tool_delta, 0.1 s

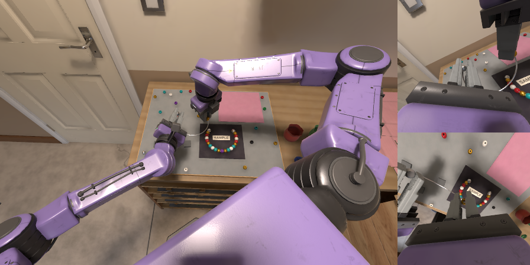R 25 543 410, 1 100 10, 77 -7 64, 14. L -76 532 409, 18 14 97, 81 54 -23, 13. Base. Head -32 58. Camera 1505, 0 85 53, 100 0 0

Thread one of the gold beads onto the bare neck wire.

R500500500500500500486 L500500500500500500487
